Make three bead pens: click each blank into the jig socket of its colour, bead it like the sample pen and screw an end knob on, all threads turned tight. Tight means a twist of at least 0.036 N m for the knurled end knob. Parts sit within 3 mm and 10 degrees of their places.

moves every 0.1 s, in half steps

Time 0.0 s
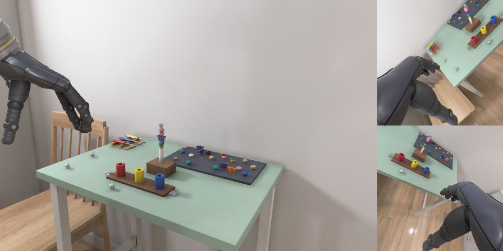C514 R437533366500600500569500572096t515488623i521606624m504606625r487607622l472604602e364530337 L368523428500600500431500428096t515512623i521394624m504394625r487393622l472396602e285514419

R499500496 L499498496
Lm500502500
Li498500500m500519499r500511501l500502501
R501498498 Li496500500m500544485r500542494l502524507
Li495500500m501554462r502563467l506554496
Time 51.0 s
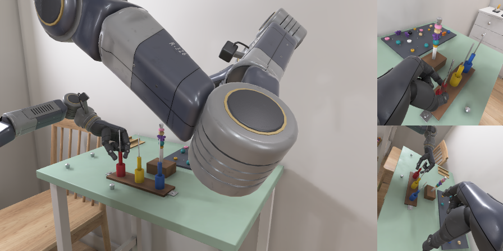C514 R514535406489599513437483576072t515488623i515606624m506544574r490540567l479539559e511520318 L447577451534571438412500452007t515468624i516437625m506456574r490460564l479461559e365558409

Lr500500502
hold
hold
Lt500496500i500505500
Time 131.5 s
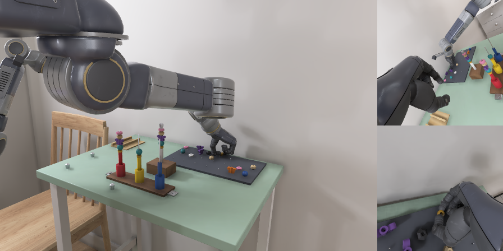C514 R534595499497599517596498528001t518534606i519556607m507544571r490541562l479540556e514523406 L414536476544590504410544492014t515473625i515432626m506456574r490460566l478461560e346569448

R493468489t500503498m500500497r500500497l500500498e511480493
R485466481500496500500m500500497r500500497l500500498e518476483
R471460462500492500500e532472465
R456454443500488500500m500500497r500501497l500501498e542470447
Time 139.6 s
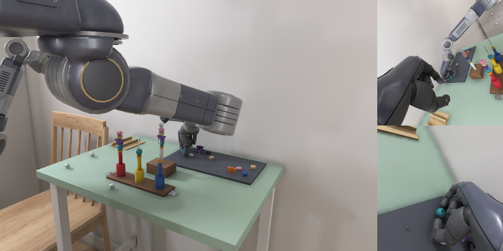C514 R496595503499600502480498598013t517527606i517566608m506544574r490541566l478539560e516531401 L414536476544590504410544493014t515473625i515432626m506456574r490460566l478461560e346569448

Ri500495500
Ri500495500
Rt500501500i500495500
Rt500502500i500495500
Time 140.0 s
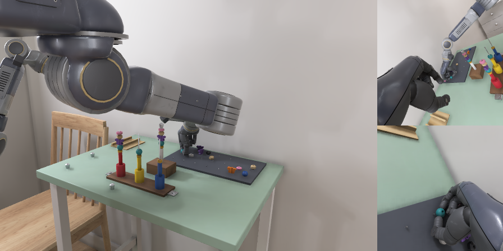C514 R496595503499600502480498598007t517530607i518561608m506544574r490541566l478539560e516531401 L414536476544590504410544493014t515473625i515432626m506456574r490460566l478461560e346569448

Rt500501500i500499500
Rt500501499i500498499m500500499l501500499
Rt501503498i501496497m500500497r500500497l501500498
Rt501505497i501494496l501500497
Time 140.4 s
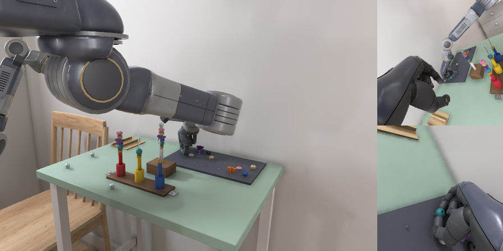C514 R496595503500600502480498598005t518531606i518560607m507544572r490541564l479539558e516531401 L414536476544590504410544493014t515473625i515432626m506456574r490460566l478461560e346569448

R499494496i501495497m500500497r500500497
R498476494t500505498i501493498m500500497r500500497l501500498
R499454488m500500497r500500497l500500498
R494434469m500500497r500500497l500500498
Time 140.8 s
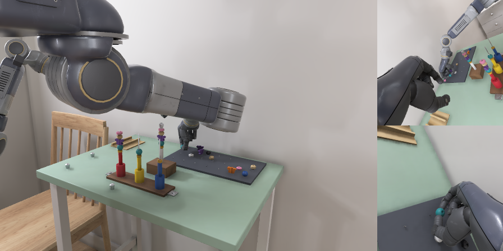C514 R496588501500600502480498598004t518532606i518559608m507544568r490540561l479540555e518529400 L414536476544590504410544492014t515473625i515432626m506456574r490460566l478461560e346569448

R487422445500498500500m500500497r500500497l500500498e539458459
R485412427e544450447
R482406418500496500500m500500497r500501497l500501498e540450442
R479404414e534452441
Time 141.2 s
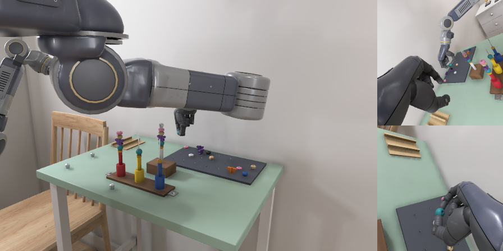C514 R493572488500600503479497598004t518532606i518560608m507544565r490541558l479540553e527519388 L414536475544590504410544493014t515473625i515432626m506456574r490460566l478461560e346569448

R479406413e529452438
R479416404498498501500m500501498r500501499l500501498e524456436
R476430395498496501500e522462426
R473452385e517476417
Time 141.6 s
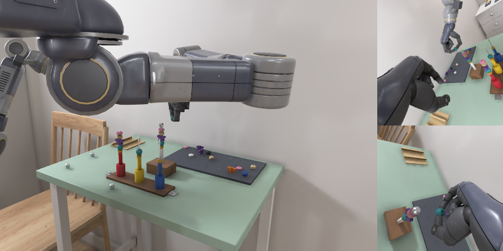C514 R488552465500600503477497597005t518532606i518560608m507545563r490542556l478541551e533509373 L414536476544590504410544493014t515473625i515432626m506456574r490460566l478461560e346569448

R474472379498496501500i501493496r499501499e513490408
R473494375e505502403
R472510379499496502500e496510402
R475514399e491510413
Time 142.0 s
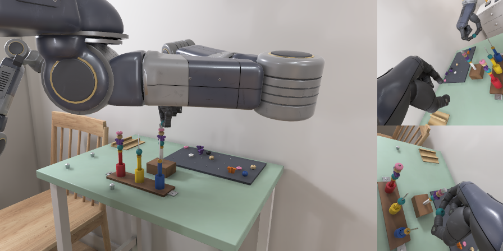C514 R482552439500600503475497597005t518532606i518559608m507545562r490543556l478541551e534509351 L414536475544590504410544493014t515473625i515432626m506456574r490460566l478461560e346569448

R480512425
R489508457
hold
hold
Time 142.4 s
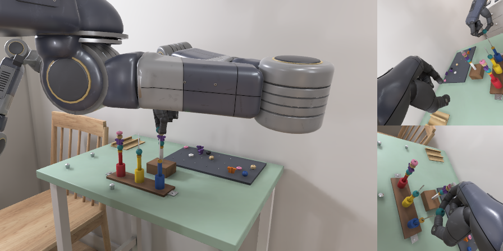C514 R481553432499600503475497597005t518532606i518559608m507545562r490543556l478541551e533510341 L414536475544590504410544493014t515473625i515432626m506456574r490460566l478461560e346569448

hold
R498514501
R500528500
R500534500
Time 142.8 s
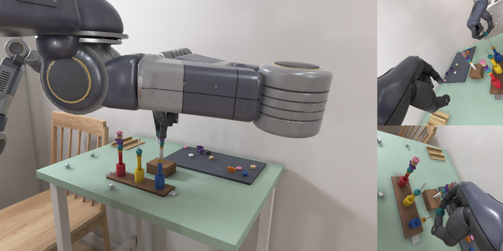C514 R481557432499600502474498597005t518532606i518559608m507545562r490543556l478541551e533512341 L414536475544590504410544493014t515473625i515432626m506456574r490460566l478461560e346569448

R499534498
R498542499
R499552498e496522499
R499556498e495526497
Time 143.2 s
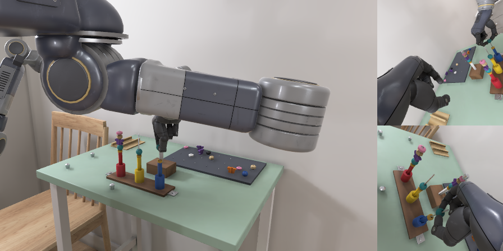C514 R481567432499600502474498597005t518532606i518559608m507545562r490543556l478541551e532517341 L414536475544590504410544493014t515473625i515432626m506456574r490460566l478461560e346569448

R499550498
R499528498
hold
hold
hold
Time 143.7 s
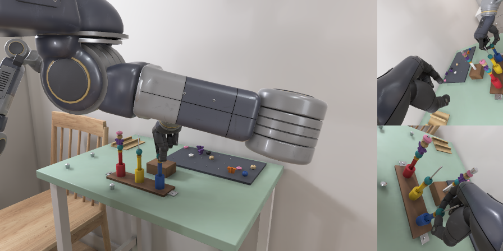C514 R481573432499600502474497597005t518532606i518559608m507545562r490543556l478541551e531522340 L414536475544590504410544493014t515473625i515432626m506456574r490460566l478461560e346569448

Rt500502499i501496498
Rt500499500i500499500
Rt500498500i500501500
R498500499t500497501i500503500
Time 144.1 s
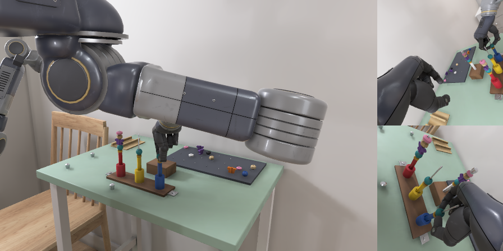C514 R481573432499600502474498597007t518530607i518561608m507545562r490543556l478541551e531522340 L414536475544590504410544493014t515473625i515432626m506456574r490460566l478461560e346569448

Rt500496501i500504499
Rt499495500i499506499m500499503r500499502l500499501
Rt499498499m500499507r501497503l501498505
Rm500498507r500498506l500499504
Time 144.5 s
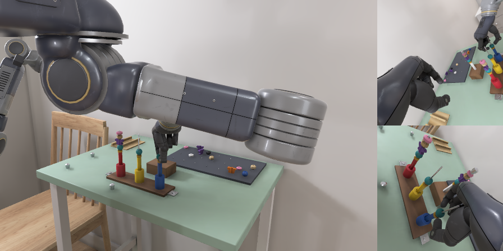C514 R480573432499600502474498597014t517526607i517567607m507544568r490540558l478540554e531522340 L414536475544590504410544493014t515473625i515432626m506456574r490460566l478461560e346569448

R499486498m500500506r500499504l500499503
R500464500m500500505l501499504
R500442500r500500502l501499504
R499432498r500500502
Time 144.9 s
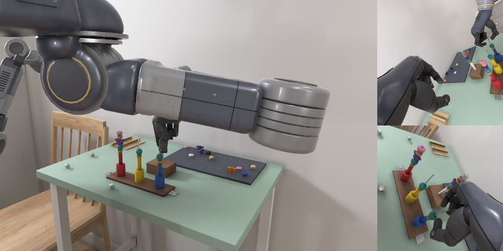C514 R481564432499600503474497597014t517527606i517567607m507543573r490540563l479539558e532518341 L414536475544590504410544493014t515473625i515432626m506456574r490460566l478461560e346569448

R497434497r500500502e504456507
R498442499r500500502l500500501
R498460499r500500502
R498482499
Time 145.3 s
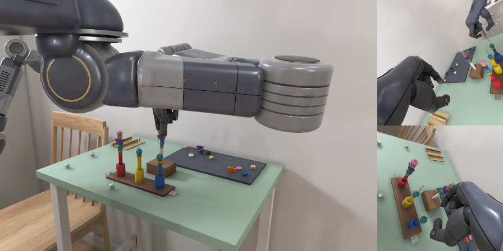C514 R480553432500600503474497597014t517527606i517567607m507543574r490540565l478539559e533510342 L414536475544590504410544493014t515473625i515432626m506456574r490460566l478461560e346569448

hold
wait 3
Rt500499501i499501502
Rt501494509i498508511
Rt500480517i497523517
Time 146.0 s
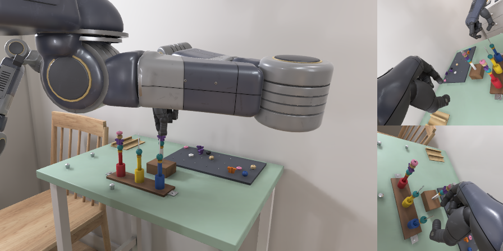C514 R480553432499600502474498597021t518522613i515574616m507543574r490540565l478539559e533510342 L414536475544590504410544493014t515473625i515432626m506456574r490460566l478461560e346569448

Rt500470515i499530513
Rt500470506i501523504
Rt498481500i501514499
hold
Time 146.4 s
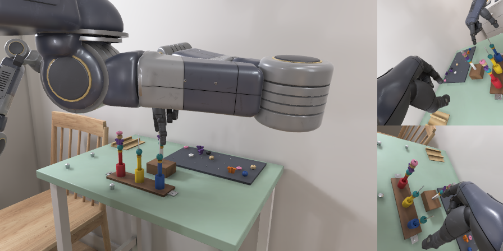C514 R480553432499600502474498597067t517490624i515602624m507543574r490540565l478539559e533510342 L414536475544590504410544493014t515473625i515432626m506456574r490460566l478461560e346569448

hold
hold
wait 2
R511500526500504500500t499511501i500487502
R523502556501510502500t499516501i500482502
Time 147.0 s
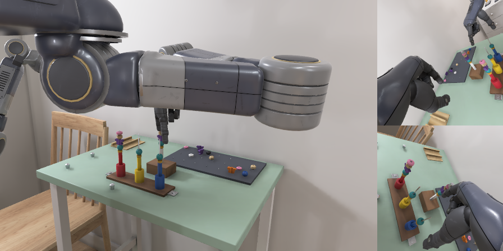C514 R482553436499600502477497597061t515495624i515597625m507543574r490540565l478539559e533510344 L414535475544590504410544493014t515473625i515432626m506456574r490460566l478461560e346569448

R534508580499514504500t500514501i500485501e507500566
R538514595499518504500t500512500i500489500e507502573
R541520601501520504500t500513500i500489500e502510576 Le501500504
R541528601503520505500t500513500i500489500e497518573
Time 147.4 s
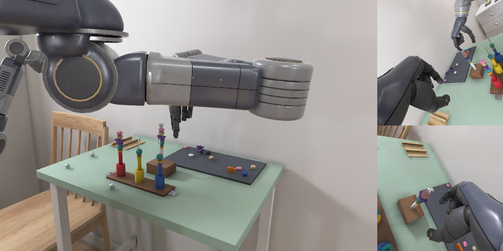C514 R491558457496600502490498599035t515512625i515580626m507543574r490540565l478539559e534511359 L414536476544590504410544493014t515473625i515432626m506456574r490460566l478461560e346569448

R541536599503520505500t500511500i500489500e492524572
R540542597501520504500t500509500i500488500e487524576
R540546597501520504500t500509500i500487500e483526575
R540546597503520503500t500510500i500494500e478530572
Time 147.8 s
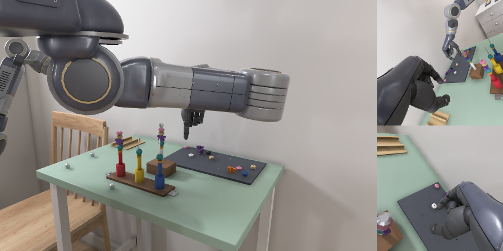C514 R500567479492600503504498600015t515524625i515565626m507543574r490540565l478539559e532516375 L414536475544590504410544493014t515473625i515432626m506456574r490460566l478461560e346569448

R540548595503522505500t500501499i500497499e474528571
R540548595503522505500t500505499i501492498m500500499r500501499l501500499e466528575
R539548593503520503500t500503500i500498500m500500501r500500501l501500500e461524577
R536546590503518503500r500500501
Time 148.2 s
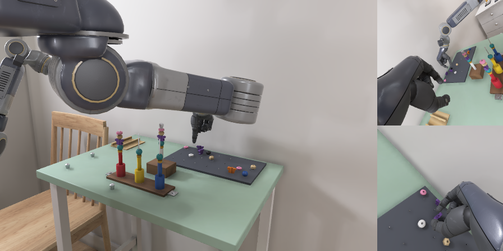C514 R508578499489599505519497598008t515529624i516561625m507543574r490540566l479539559e525522392 L414536475544590504410544493014t515473625i515432626m506456574r490460566l478461560e346569448

R533540578502516501500t500499500
R526530559502514501500t500504499i500496499m499500499r500500499
R515514531t500502500i499500500m499500500r500501500
R504504507t500504499i500497499m500500499
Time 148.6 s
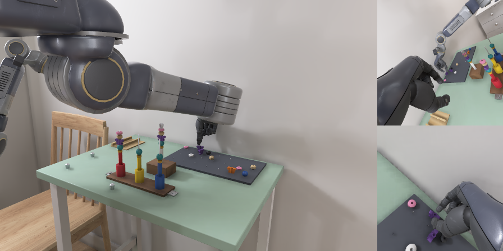C514 R513583511488599506527497596005t515532624i516560625m506543574r490540566l479539559e516525403 L414536476544590504410544492014t515473625i515432626m506456574r490460566l478461560e346569448

Rt500500501i500502501m500500501r500500501
hold
R501500498
R503512503
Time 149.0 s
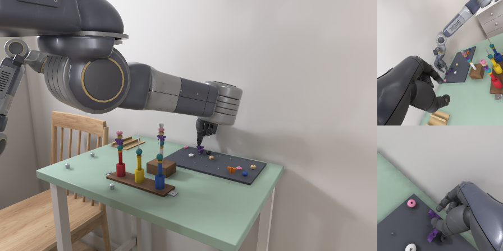C514 R513584510488599507527497596006t515532625i516562626m506543575r490540566l479539559e516526403 L414536475544590504410544493014t515473625i515432626m506456574r490460566l478461560e346569448

R504522507
R501526504
R498522501
R499514498
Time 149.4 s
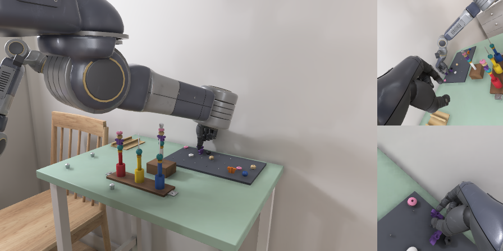C514 R513589512488599507527497596006t515532625i516562626m506543575r490540566l479539559e514528405 L414536476544590504410544492014t515473625i515432626m506456574r490460566l478461560e346569448

hold
hold
hold
Rt500506500i501493500
hold
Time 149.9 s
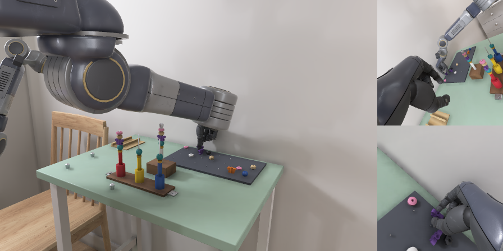C514 R513590512488599507527496596004t515533625i516561626m506543575r490540566l479539559e514529405 L414536475544590504410544493014t515473625i515432626m506456574r490460566l478461560e346569448

Rt500506499i501492499
Rt500502499i500496499
Rt501507498i501492498m500500498r500500499l500500499
Rt501511496i502489496m500500497r500500497l500500498
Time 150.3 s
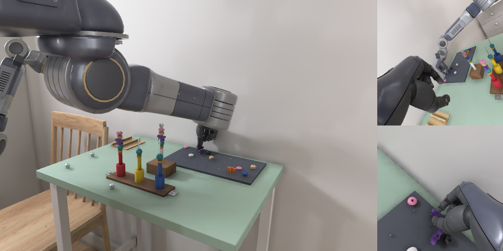C514 R513590512488599507527496596000t515536625i516556626m506543574r490540566l479539559e514529405 L414536476544590504410544493014t515473625i515432626m506456574r490460566l478461560e346569448

Rt501513496i502487495m500500497l501500497
Rm500500497r500500497
R497486495m500500497r500500497l501501497
R493466488m500500497r500500497e514480492
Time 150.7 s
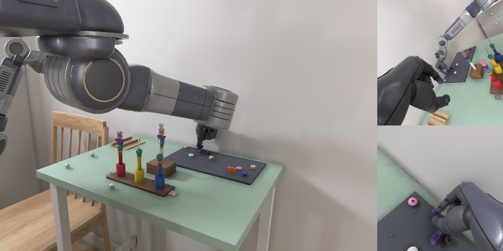C514 R513588511488599507527496596000t515536624i516555626m506544570r490540562l479539555e514528404 L414536476544590504410544492014t515473625i515432626m506456574r490460566l478461560e346569448

R484448471e529468478
R468436451501502502500m500500497r500500497l500500498
R455428433501504502500
R448424423498504501500m500500497r500501497l500500498
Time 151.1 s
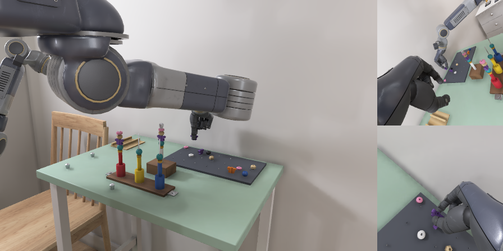C514 R505574500488599508529496596000t515536624i516555626m506544567r491540559l479540553e523521396 L414536475544590504410544493014t515473625i515432626m506456574r490460566l478461560e346569448

R443420418498504501500e534452449
R442418416m500500497l500501499e529448453
R442418416498502501500m500501498r499501499e522450459
R440418417498504501500e515454465
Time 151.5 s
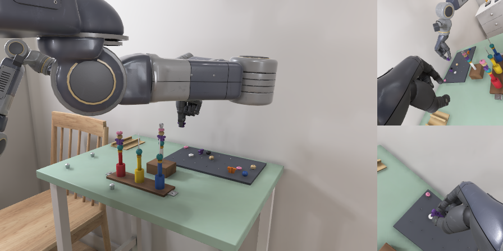C514 R493556482488599508531496595000t515536624i516555626m506544564r490541557l479541552e529511385 L414536475544590504410544492014t515473625i515432626m506456574r490460566l478461560e346569449

R440420415498504501500e510450468
R440422415498504501500i502489496m500501499r500501499l500501499e509452471
R437436411e505458474
R433454406499504502500e504466476
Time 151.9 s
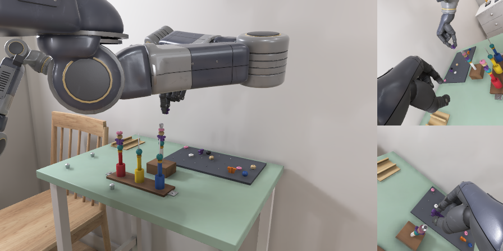C514 R480542464489599508534496594000t515536624i516555626m506546563r490542556l478542551e531500378 L414536475544590504410544493014t515473625i515432626m506456574r490460566l478461560e346569448

R430484403e502478483
R430512403498504501500e499486496
R440532415498504501500e498498507
R453538434e499504511
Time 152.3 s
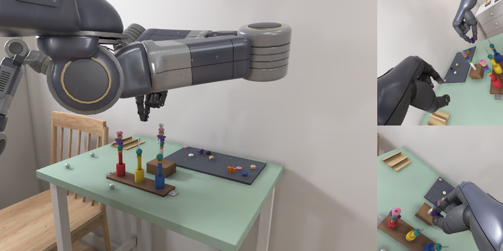C514 R467545444489599509537496593000t515536624i516555626m506546563r490542556l478542551e531497376 L414536475544590504410544493014t515473625i515432626m506456574r490460566l478461560e346569448

R470528458
R487512481500500500500
hold
hold
hold
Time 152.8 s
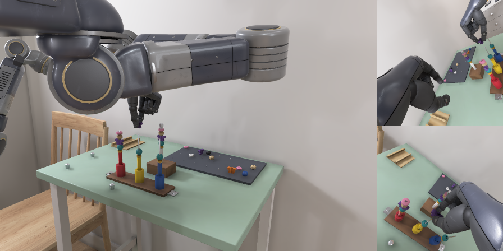C514 R464548441489599509537496593000t515536624i516555626m506546563r490542556l478542551e531498377 L414536475544590504410544493014t515473625i515432626m506456574r490460566l478461560e346569448

R500514500500488500500
R502530499500476500500
R501532498500482500500
R501526496
